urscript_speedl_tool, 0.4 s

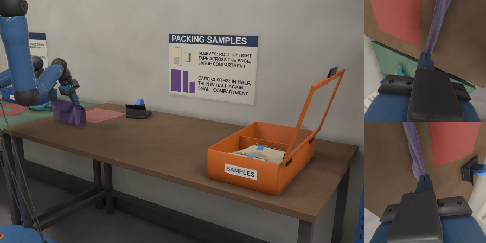R -564 429 1912, 22 92 33, 51 -40 76, 2. L -717 429 2014, 22 91 34, -50 41 -76, 2. Base. Camera 560, 0 27 96, 100 0 0

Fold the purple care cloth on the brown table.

speedl(in_tool([0.000, -0.109, 0.020, -0.16, 0.00, 0.00]), a=5) # right
rq_move(255) # right
speedl(in_tool([0.000, 0.110, 0.020, 0.17, 0.02, 0.01]), a=5) # left
rq_move(255) # left
set_base([0.000, 0.000, 0.000])
